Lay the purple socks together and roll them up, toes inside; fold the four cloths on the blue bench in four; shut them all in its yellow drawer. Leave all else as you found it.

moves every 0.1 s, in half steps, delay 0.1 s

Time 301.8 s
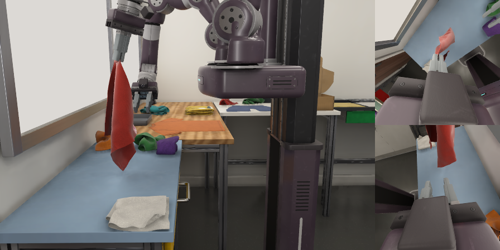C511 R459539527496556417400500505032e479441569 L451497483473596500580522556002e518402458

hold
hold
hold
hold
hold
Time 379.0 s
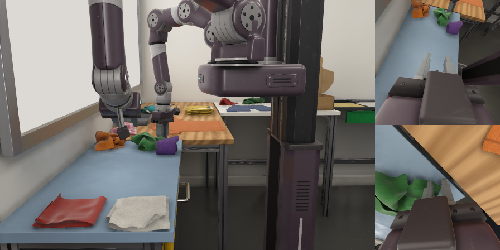C511 R472583590494600498558505581022e475456591 L458539466498556583600500502035e468439421

R500502496
R500502496500500500494
hold
R500502498500500502497
R500502496
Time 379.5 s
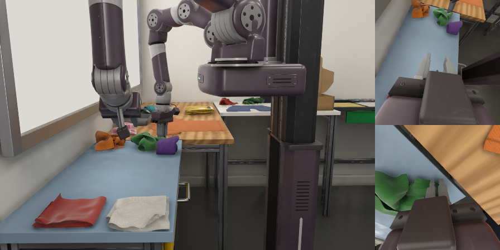C511 R472583589494600498559505581004e475456591 L458539466498556583600500502035e468439421

R500502496500500500497
hold
hold
hold
R500488496502498500500
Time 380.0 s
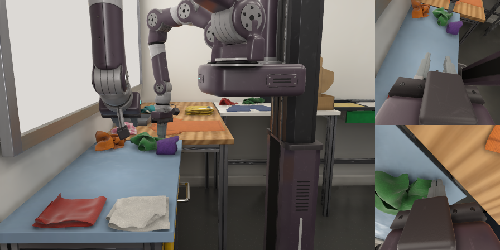C511 R472583589494600498559505581002e475456590 L458539466498556583600500502035e468439421

R500476494504494500504
R500464490506492500500
R500458488506490500500
R500464490506492500500
R500476494504494500500
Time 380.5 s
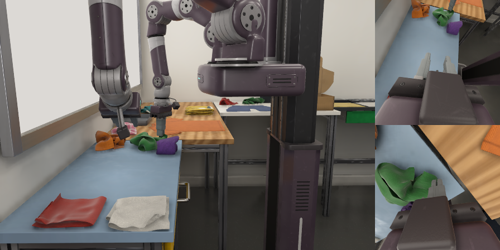C511 R471574586494600503553501585002e475447585 L458539466498556583600500502035e468439421

R500488498
hold
hold
hold
R496478492500494498500
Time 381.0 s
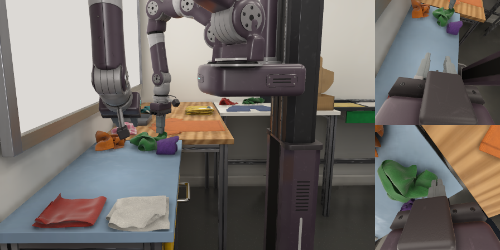C511 R471573586494600503552500586002e475446584 L458539466498556583600500502035e468439421

R488456484500488498500
R480438476498482496500
R476428472498480494500e521434452
R474420470498478494500e529434448
R476418470498478494500e531436450
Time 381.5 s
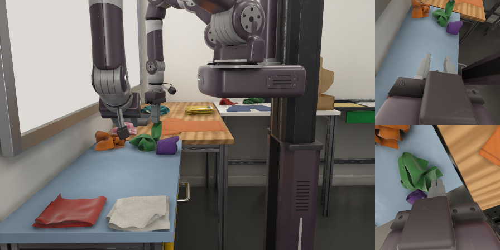C511 R466559580497600502539500592002e478434576 L458539466498556583600500502035e468439421

R476418472498476498500
R476418472498476500500
R476416476500474506500
R478416478500474510500
R480416478502474512500
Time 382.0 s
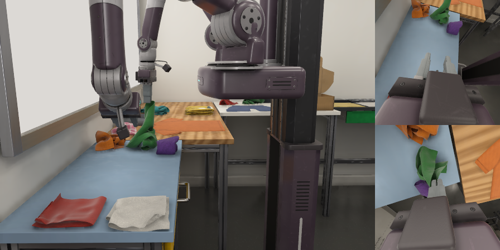C511 R458533573494600501515500599002e491414561 L458539466498556583600500502035e468439421

R480414478502472512500
R480414478502472512500
R478416478502474512500
R480422470502472512500
R483430460502470510500
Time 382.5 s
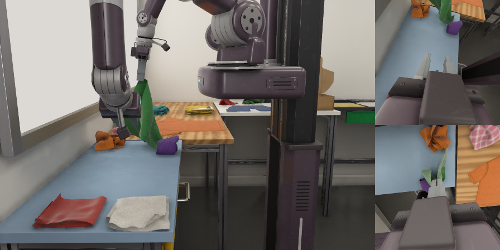C511 R453511566482598502490497599002e508403553 L458539466498556583600500502035e468439421

R489448444504468508500
R495468430506468504500
R497480420506468502500
R499484416506468502500
R501486416506468502500
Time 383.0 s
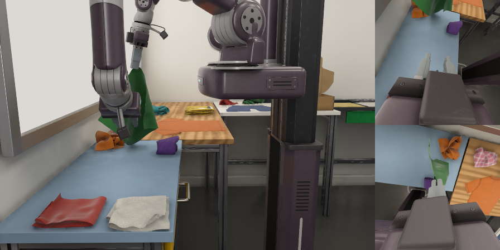C511 R451502546478597502462489592002e515400546 L458539466498556583600500502035e468439421

R501486416504468502500
R501484416504466502500
R501484414506466502500
R499486414506468502500
R499486418504470502500
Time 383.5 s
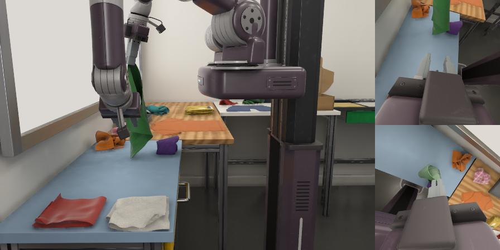C511 R451498523475597502437482575002e516400540 L458539466498556583600500502035e468439421

R499488436504474502500
R501492456502482502500
R502496478500490502500
hold
R502498502
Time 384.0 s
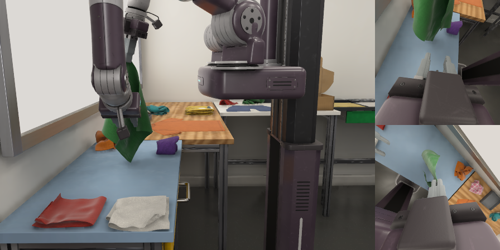C511 R450497512474597501427480565002e515400537 L458539466498556583600500502035e468439421

R502498502
hold
hold
hold
R502498504
